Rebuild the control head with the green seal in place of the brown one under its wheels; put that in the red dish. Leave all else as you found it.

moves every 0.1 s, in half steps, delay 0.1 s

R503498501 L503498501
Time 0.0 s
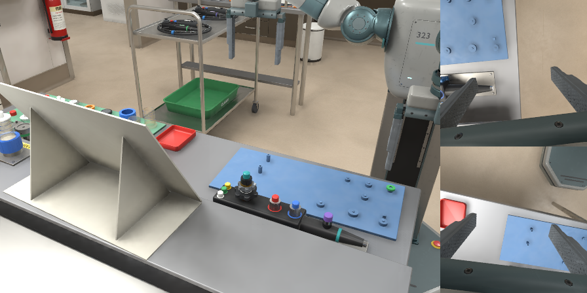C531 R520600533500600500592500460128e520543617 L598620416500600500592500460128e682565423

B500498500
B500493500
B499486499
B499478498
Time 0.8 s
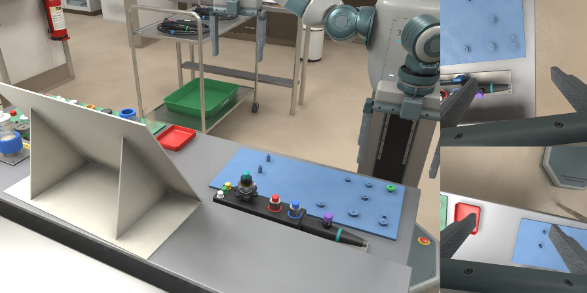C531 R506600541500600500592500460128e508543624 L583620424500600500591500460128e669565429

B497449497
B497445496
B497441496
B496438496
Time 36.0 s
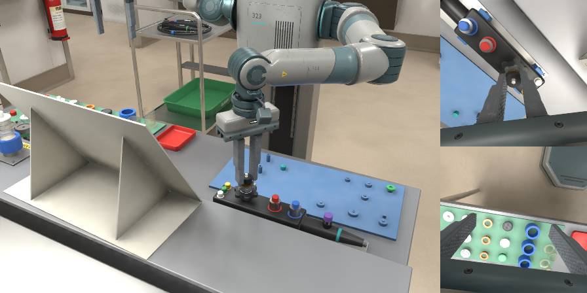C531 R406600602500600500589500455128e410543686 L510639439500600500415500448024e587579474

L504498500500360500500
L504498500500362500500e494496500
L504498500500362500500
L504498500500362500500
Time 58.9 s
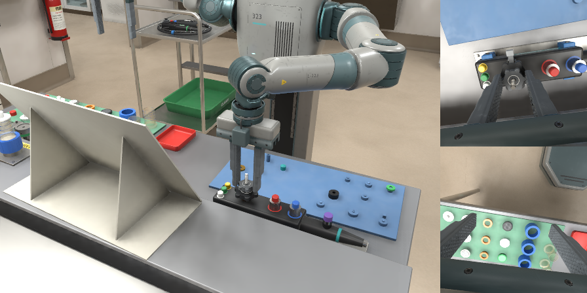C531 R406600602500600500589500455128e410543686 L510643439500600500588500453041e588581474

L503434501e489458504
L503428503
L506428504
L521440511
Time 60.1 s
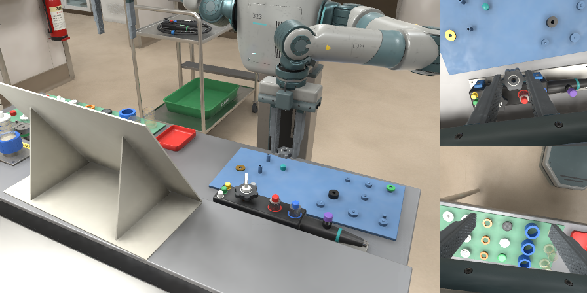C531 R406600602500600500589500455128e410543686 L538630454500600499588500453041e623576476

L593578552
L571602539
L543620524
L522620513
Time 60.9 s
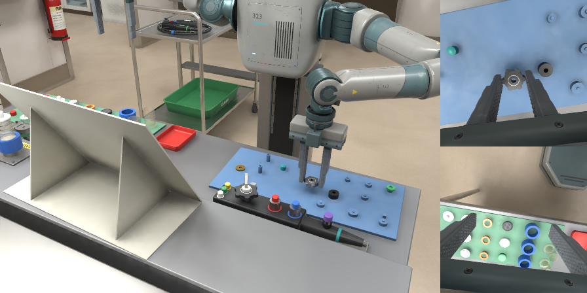C531 R406600602500600500589500455128e410543686 L554661464500600500588500453041e638590480

Le500506500
hold
hold
L501498502
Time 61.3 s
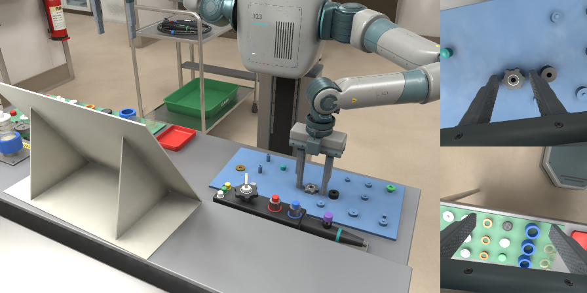C531 R406600602500600500589500455128e410544686 L554665464500600501588500453055e638592480

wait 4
L501498502
hold
hold
L500476500
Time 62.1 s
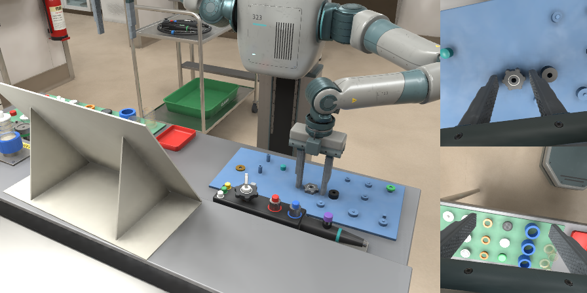C531 R406600602500600500589500455128e410544686 L554665464500600501588501453055e638592480

L500452500
L500416500
L498392501
L486378492
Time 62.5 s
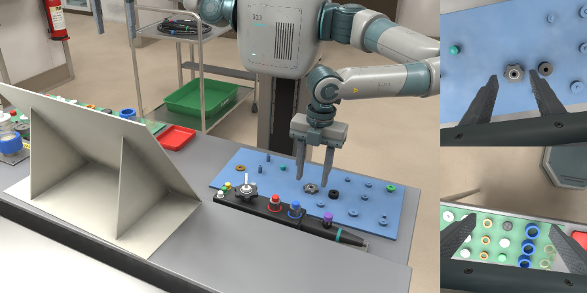C531 R406600602500600500589500455128e410544686 L554656464499600500588501453055e638589480

L468380484500500500478
L444398470
L422418457499500498500e410454477
L405444447e390462476
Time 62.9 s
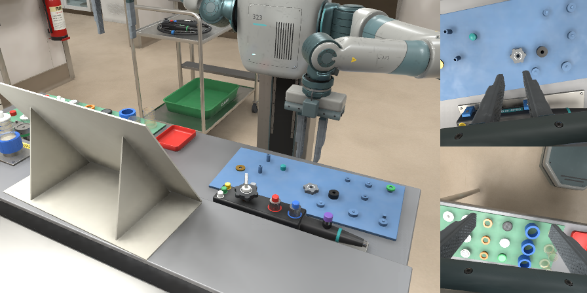C531 R406600602500600500589500455128e410544686 L547636460499600500588501453033e632580478

L394460440
L391474439
L388476438
L388480438
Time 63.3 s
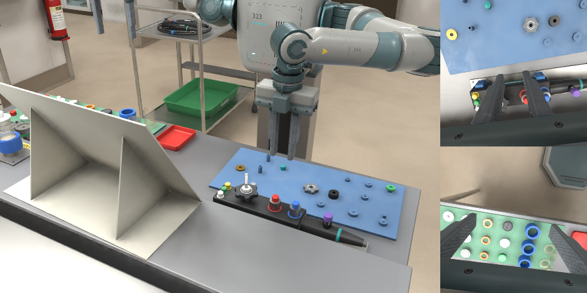C531 R406600602500600500589500455128e410543686 L527629448501600501588500453033e606574474

L394488440
L418522452
L447558469e439526504
L476582483
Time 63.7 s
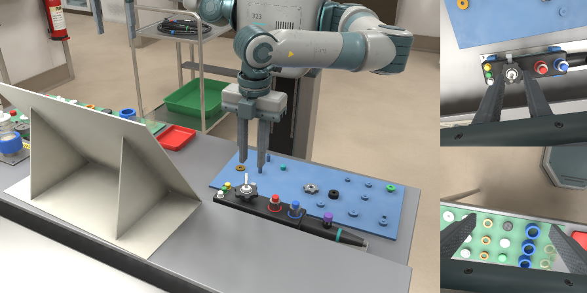C531 R405600602500600500589500455128e410543686 L512630441501600501588500453033e590574474

L495582491
L501566497
L501546502
L501526502
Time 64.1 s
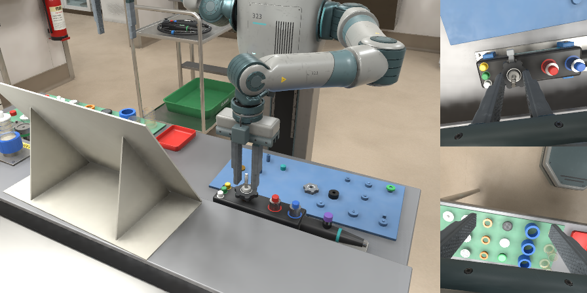C531 R406600602500600500589500455128e410543686 L510644439500600500588500453033e587581474

hold
hold
hold
hold
hold
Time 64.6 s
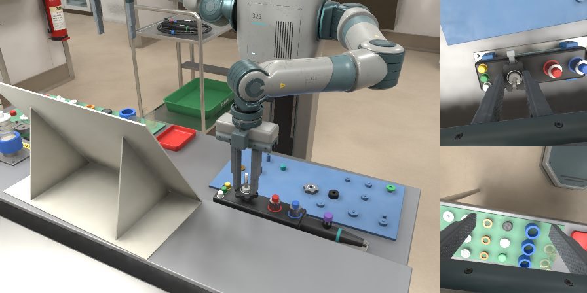C531 R406600602500600500589500455128e410543686 L509645439500600500588500453033e587582474

hold
L504498500
hold
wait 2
L503498503500500500468
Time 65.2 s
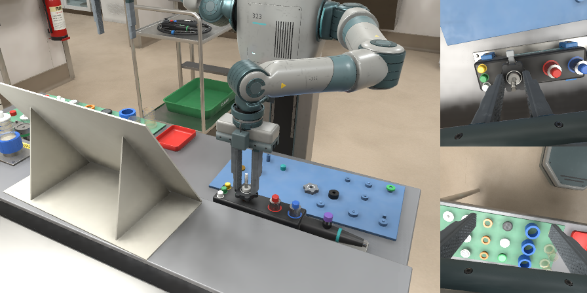C531 R406600602500600500589500455128e410543686 L510645439500600500588500453033e587582474

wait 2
L503498501
L503496501
L503478501
L503458501
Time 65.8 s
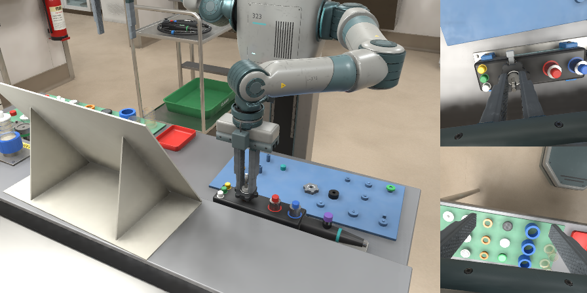C531 R406600602500600500589500455128e410543686 L510645439500600500588500453019e587582474

L503440501
L503432501
L503428501e494458507
L506430504
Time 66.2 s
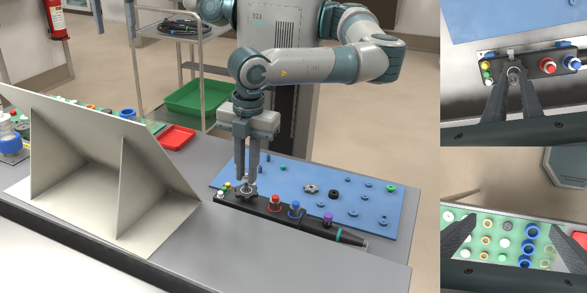C531 R406600602500600500589500455128e410543686 L510635439500600500588500453019e587576474

L517440517
L534454532
L558480557
L579504577
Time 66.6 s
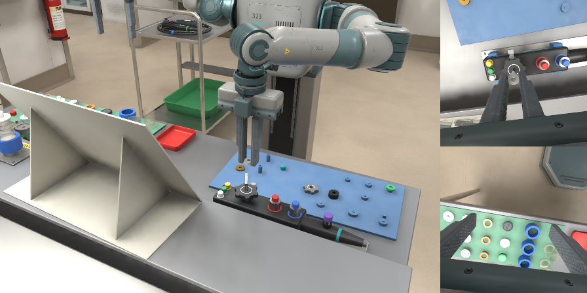C531 R405600602500600500589500455128e410543686 L512626441500600499588500453019e589572475

L590520590e611516498
L594528595e610520503
L592538595e608522508
L588552590
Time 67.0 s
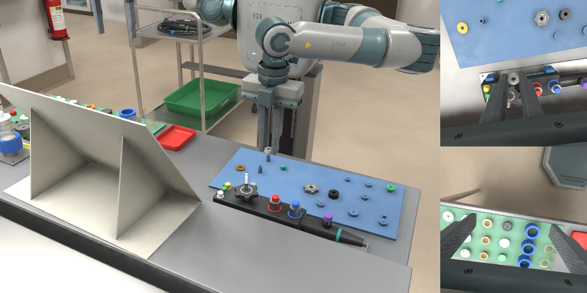C531 R406600602500600500589500455128e410543686 L525628455500600498588499453019e608573474

L574574576
L560596561
L538618539
L521624522
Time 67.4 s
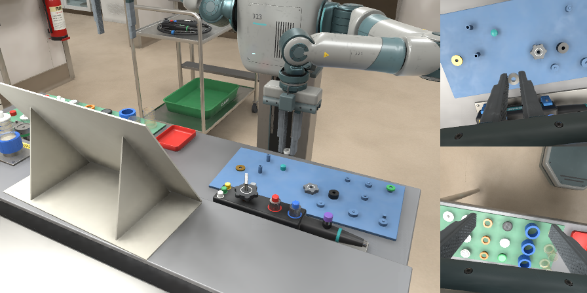C531 R406600602500600500589500455128e410543686 L539642469500600499588500453019e625583476

L510610509
L506590504e505544502
L503562503e503526501
L501540502499500503513
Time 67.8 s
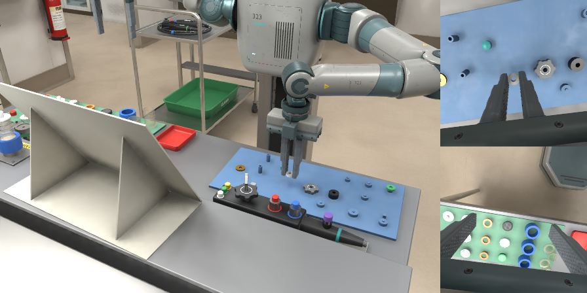C531 R406600602500600500589500455128e410543686 L541661471501600500588500453019e626591476

L503522501
hold
hold
hold
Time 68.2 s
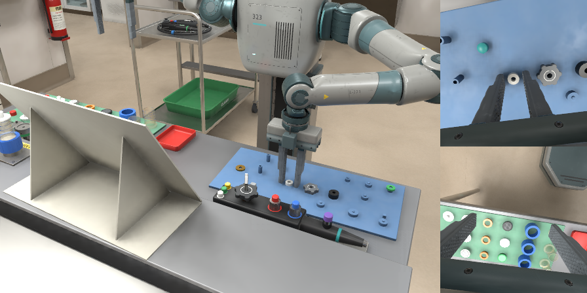C531 R406600602500600500589500455128e410544686 L541665471500600500588500453032e626593476

L501498502
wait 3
L503476501
L503450501
L502414499
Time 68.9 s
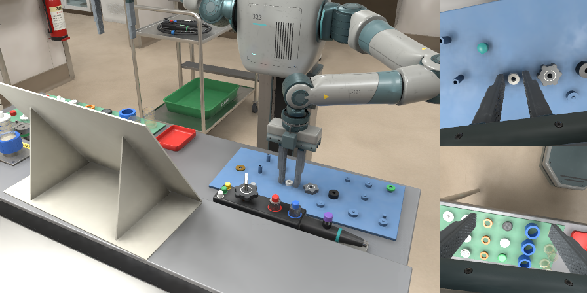C531 R406600602500600500589500455128e410544686 L541664471500600500588500453032e626592476

L500392500
L492378490
L479378480
L461392459e448438492
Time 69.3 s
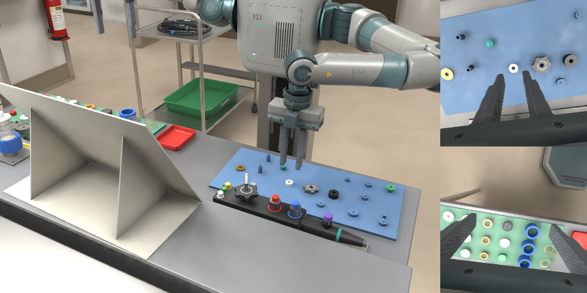C531 R406600602500600500589500455128e410543686 L540645470499600500588500453032e624582476

L443412440500500500540e427450489
L426436424e408462488
L418458416
L414472409
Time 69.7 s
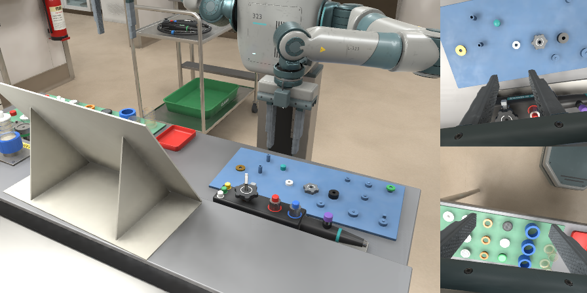C531 R406600602500600500589500455128e410543686 L532631461500600500588501453068e615575475

L414480409
L418496414
L428518423
L452554448e430524503
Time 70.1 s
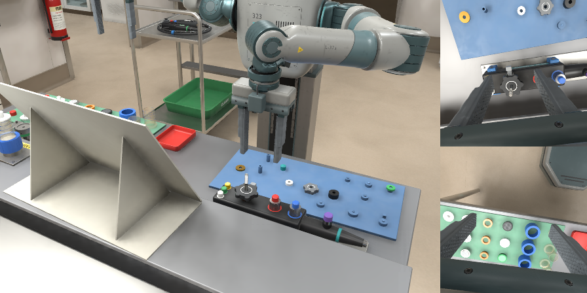C531 R406600602500600500589500455128e410543686 L516628446500600501588501453072e596573474

L477582473e468540500
L496588491e492544497
L503576497
L504556500498500501500
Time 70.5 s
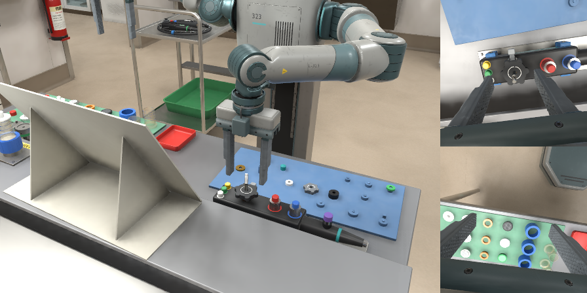C531 R406600602500600500589500455128e410543686 L510639439500600501588500453072e587579474

L503542501
L503524501
L503512501
hold
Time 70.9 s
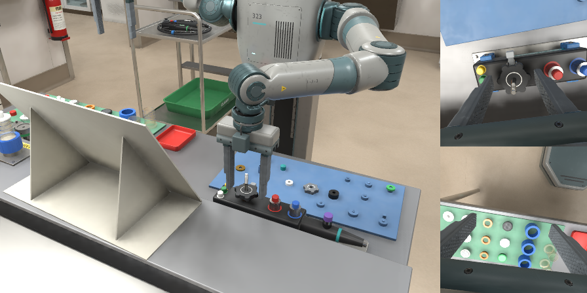C531 R406600602500600500589500455128e410543686 L510647439500600500588500453072e588583474

hold
hold
L503498501500500500460
L503498501500500500460
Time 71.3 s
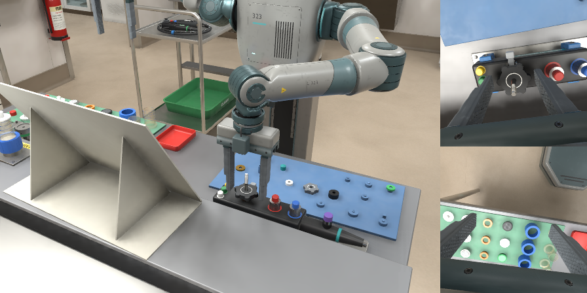C531 R406600602500600500589500455128e410543686 L510648439500600500588500453072e588583474

L503498501500500500460
L503498501500500500490
L503494501500500500490
L503476501500500500490
L503456501
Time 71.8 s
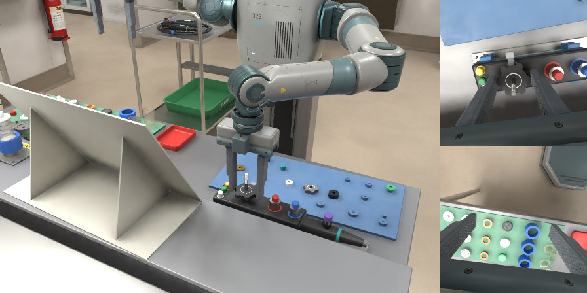C531 R406600602500600500589500455128e410543686 L510647439500600500588500453059e588583474

L503436501
L503428501
L503424501
L501424504
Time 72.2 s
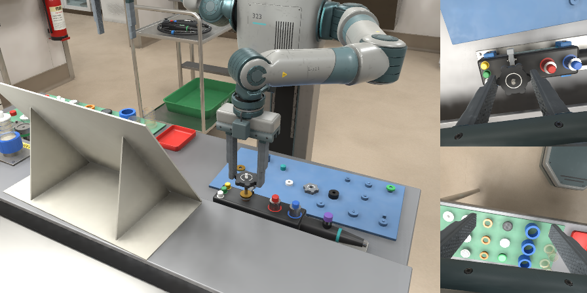C531 R406600602500600500589500455128e410543686 L510637439500600500588500453059e587579474

L502430516e496460506
L500440534e504464505
L499472569e515482501
L499502603e525500497
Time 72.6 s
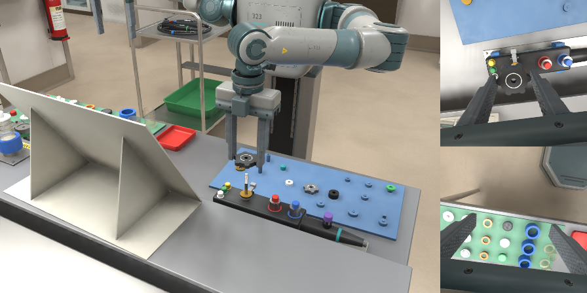C531 R406600602500600500589500455128e410543686 L509626444500600499588500453059e588571475

L498532623
L497550627
L497574615
L498598595
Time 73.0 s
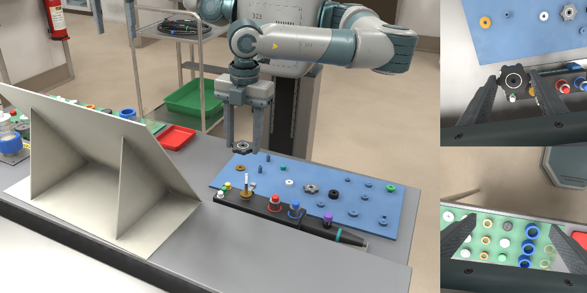C531 R406600602500600500589500455128e410543686 L508632462500600499588499453059e592573474

L501620564
L501630536e499574498
L502620516e502562499
L503600507e498552501
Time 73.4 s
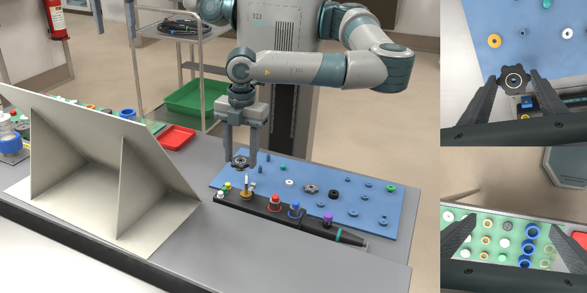C531 R406600602500600500589500455128e410543686 L508655473501600500588499453059e593587473

L501570504
L503546503499500503514
L503524501
L503510501500500500500
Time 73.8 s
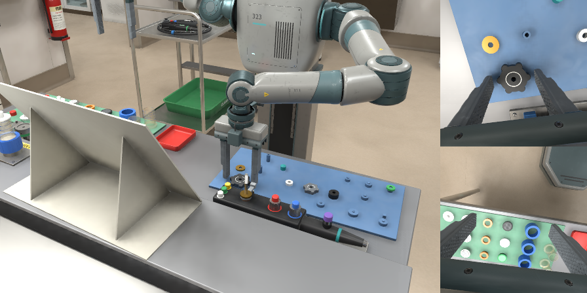C531 R406600602500600500589500455128e410543686 L508665473500600500588500453073e594592473

hold
hold
hold
hold
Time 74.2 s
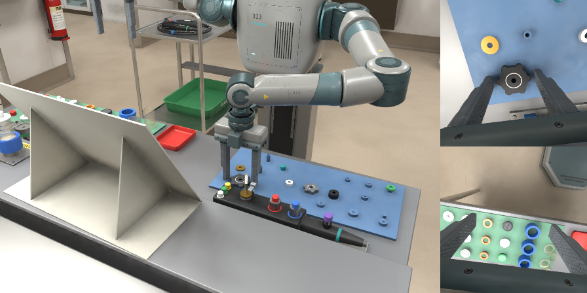C531 R406600602500600500589500455128e410543686 L508665473500600500588500453073e593593473

L504476500
L503450501
L503416501
L502392499
L504378488
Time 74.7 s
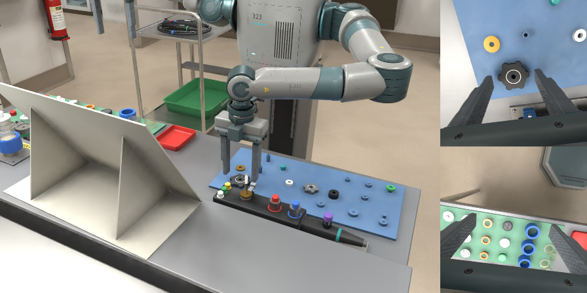C531 R406600602500600500589500455128e410543686 L508656473500600500588500453073e593587473

L504376473e493430503
L505390447
L507406422500500500468
L508432398
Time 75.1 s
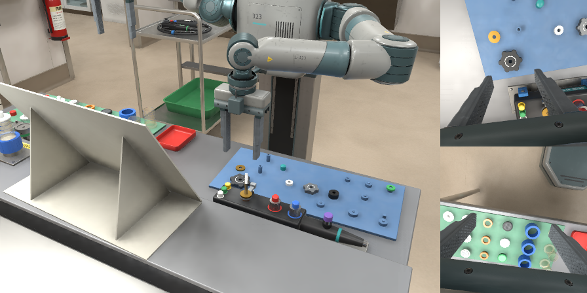C531 R406600602500600500589500455128e410543686 L508636467500600500588500453072e593576474

L509452385
L509476379
L509496385
L509536417e475516501
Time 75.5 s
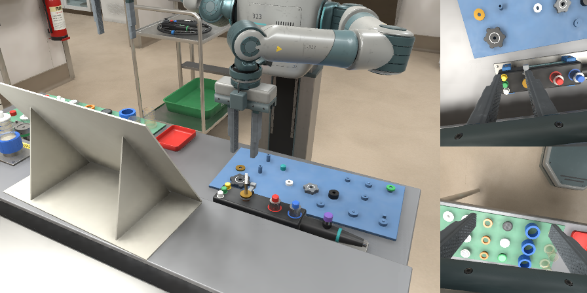C531 R406600602500600500589500455128e410543686 L509628450500600501588500453041e590573474

L507572452e489536498
L504594481e501550497
L504594494e503552497
L502574499e504542499
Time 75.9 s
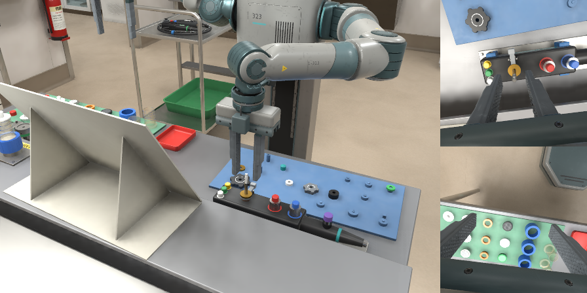C531 R406600602500600500589500455128e410543686 L510638439500600501588500453041e587578474

L503552501e500526500
L503528501e503516501
L503512503
hold
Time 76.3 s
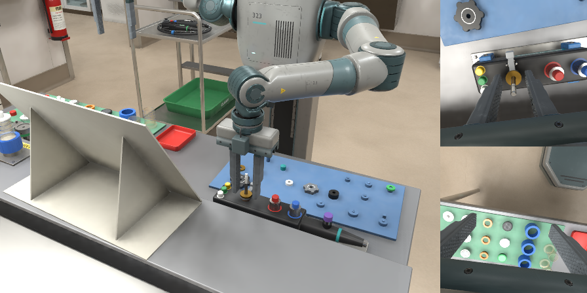C531 R406600602500600500589500455128e410543686 L510649439500600500588500453041e588583474

hold
hold
hold
L503498501500500500460
hold
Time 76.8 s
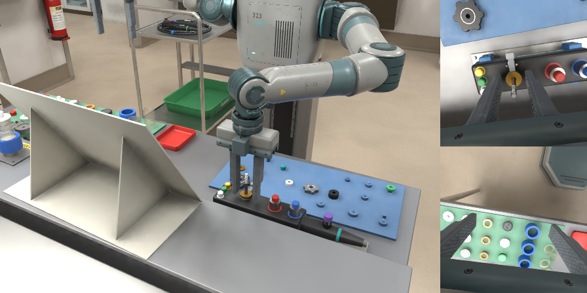C531 R406600602500600500589500455128e410543686 L510649439500600500588500453041e588584474

hold
hold
L503488501
L503468501
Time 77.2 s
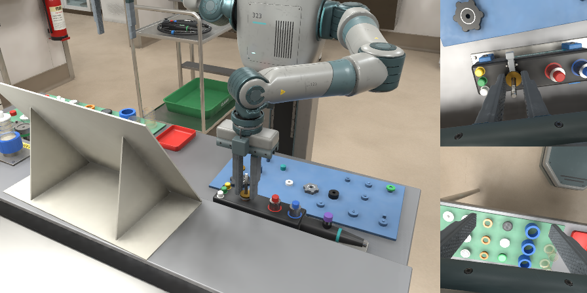C531 R406600602500600500589500455128e410543686 L510649439500600500588500453027e588584474

L503446501
L503430501
L503424501
L503424501
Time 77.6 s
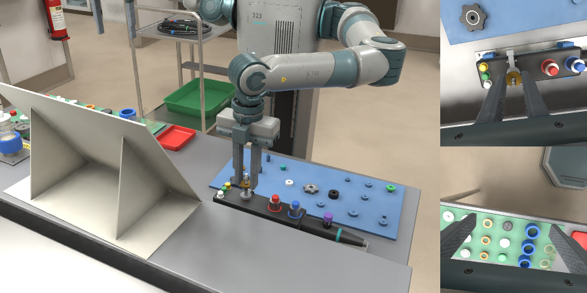C531 R406600602500600500589500455128e410543686 L510640439500600500588500453027e587580474

L506426504
L514428508
L532446522e530470501
L562478545e574488497
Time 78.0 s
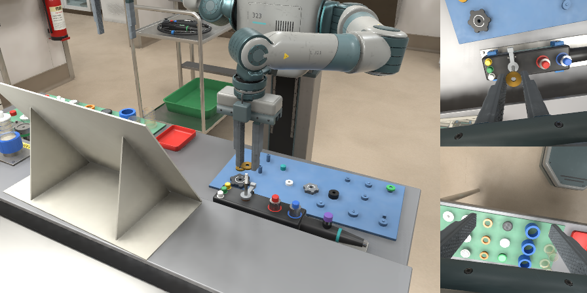C531 R406600602500600500589500455128e410543686 L511628440500600500588500453027e587574474

L588514563e607510495
L603540572e623528498
L599566569e614540501
L586590561
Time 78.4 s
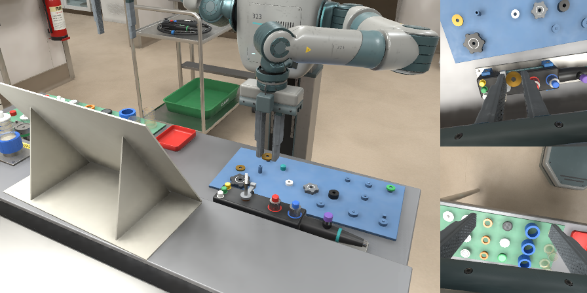C531 R406600602500600500589500455128e410543686 L525630449500600498588499453027e603574474

L561612547
L539628530
L520626514
L508612505
